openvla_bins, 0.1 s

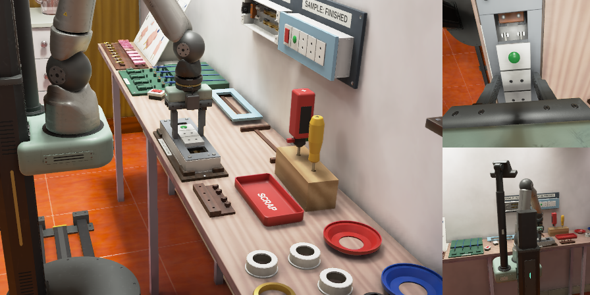R -85 -39 1473, -3 91 41, 95 -10 31, 58. Base. Camera 619, 3 -92 -40

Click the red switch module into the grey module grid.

128 124 126 128 128 128 148 128 128 128
